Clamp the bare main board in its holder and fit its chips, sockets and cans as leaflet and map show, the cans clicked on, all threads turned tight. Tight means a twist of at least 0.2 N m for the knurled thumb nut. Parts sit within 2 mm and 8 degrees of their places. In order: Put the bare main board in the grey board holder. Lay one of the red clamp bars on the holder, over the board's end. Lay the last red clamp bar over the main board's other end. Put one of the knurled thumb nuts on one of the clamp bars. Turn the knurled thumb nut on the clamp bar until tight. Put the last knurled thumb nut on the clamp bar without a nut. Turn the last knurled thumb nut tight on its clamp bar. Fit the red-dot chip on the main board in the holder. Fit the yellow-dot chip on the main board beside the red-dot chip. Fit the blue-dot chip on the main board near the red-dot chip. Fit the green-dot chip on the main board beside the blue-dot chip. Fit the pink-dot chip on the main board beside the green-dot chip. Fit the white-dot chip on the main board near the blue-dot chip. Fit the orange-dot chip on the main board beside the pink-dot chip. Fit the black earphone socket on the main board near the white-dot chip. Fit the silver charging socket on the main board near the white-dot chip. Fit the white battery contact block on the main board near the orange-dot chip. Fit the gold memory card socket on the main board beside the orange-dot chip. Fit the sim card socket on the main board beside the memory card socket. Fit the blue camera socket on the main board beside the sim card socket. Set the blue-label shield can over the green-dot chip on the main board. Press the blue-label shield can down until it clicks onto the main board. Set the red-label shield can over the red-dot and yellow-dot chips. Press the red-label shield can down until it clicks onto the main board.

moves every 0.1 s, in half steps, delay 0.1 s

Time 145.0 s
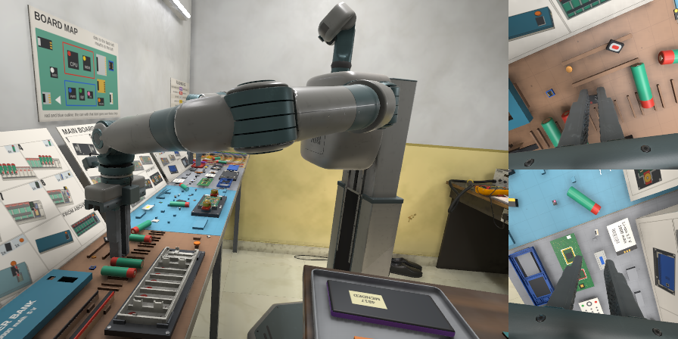C513 R438571554500600500413500549034e478494628 L430592394500600500527500596013e505507357

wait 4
L503494499
L503486499
L502470501
L503452504
L509436518500506500500
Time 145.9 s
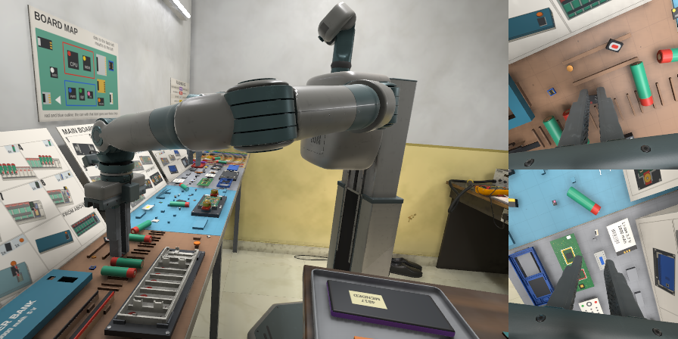C513 R437571553500600500413500549034e478494628 L430590394500600500527500596013e505507356

L516428535500516500500
L529432566500530500500
L541446597500542500500e484466514
L553466621501550498500e474476525
L558480634501552498500e468486533
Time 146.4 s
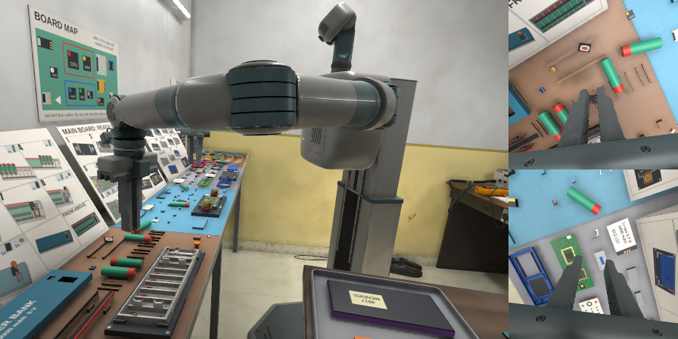C513 R438571553500600500413500549034e478494628 L434578405499600500542501591013e505501356

L559490640501552498500
L559496640501554498500
L561498641501554498500
L561498641503554499500
L560498642502554501500
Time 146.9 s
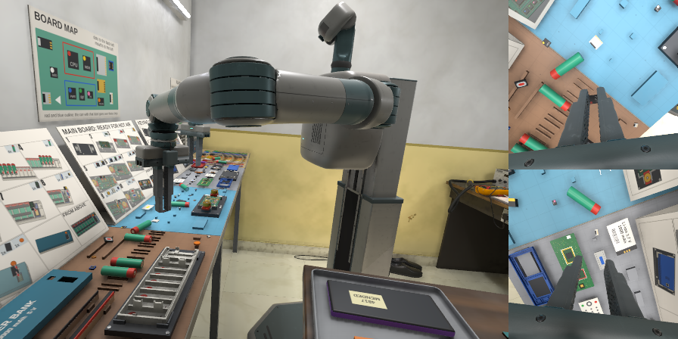C513 R437571554500600500413500549034e478494628 L445577431500600499571500570013e498499364

L560498642502554501500
L561500641500554500500
L561500641501554498500e441498594
Re496504496 L559502640501554498500e443504604
L558506637501554498500e448508604
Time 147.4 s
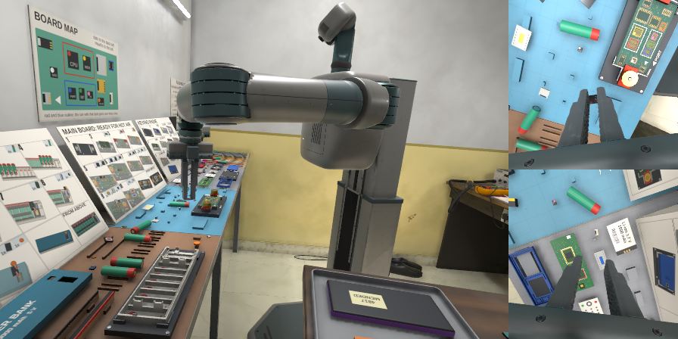C513 R437571554500600500413500549034e478494628 L455577456500600499590500544013e487500378

L551514620502554501500e457514595
L545528597502554501500
L532534565502548501500
L519536539501540498500
L509532518501528498500
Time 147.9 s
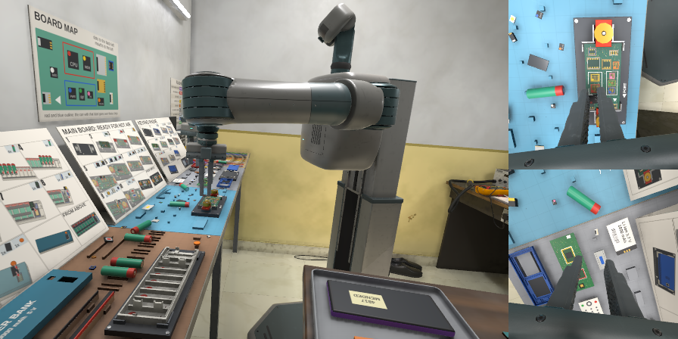C513 R437571554500600500413500549034e478495628 L464581480500600500600500507013e479502396

L506526505
L504516502502508501500
L503510499
L503506499
hold
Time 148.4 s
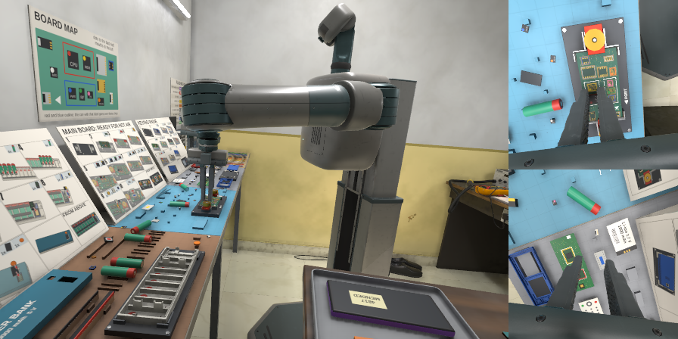C513 R437571554500600500413500549034e478495628 L464585481500600500600500497013e478505398

hold
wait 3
L502500496499500502500
L502502496
hold
hold
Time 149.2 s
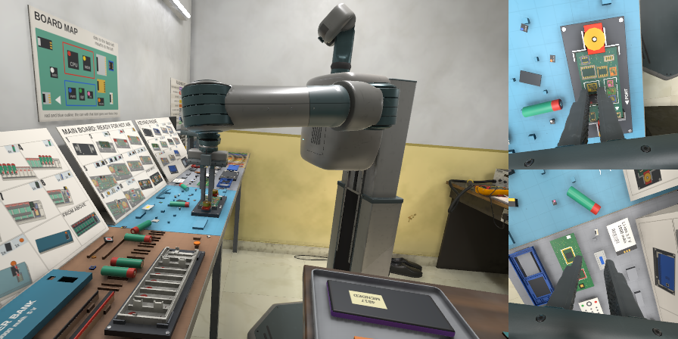C513 R437571554500600500413500549034e478495628 L464586481500600500600500497013e478505398

hold
hold
L504498497
hold
L504498497501500498500
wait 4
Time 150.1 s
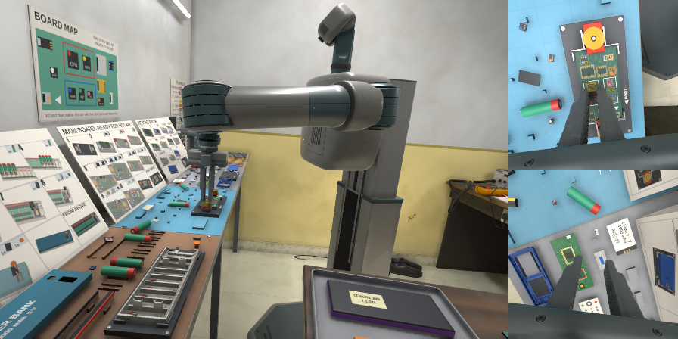C513 R437571554500600500413500549034e478495628 L465586481500600500600500497013e478506398

L503498499499500502500
hold
hold
hold
L501500498
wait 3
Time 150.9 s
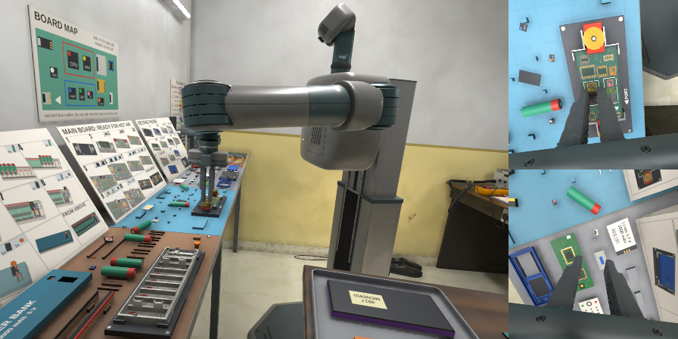C513 R437571554500600500413500549034e478495628 L465586481500600500600500497013e478506398

hold
hold
L503496499
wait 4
L501498498501500498510
L501498498501500498504
hold
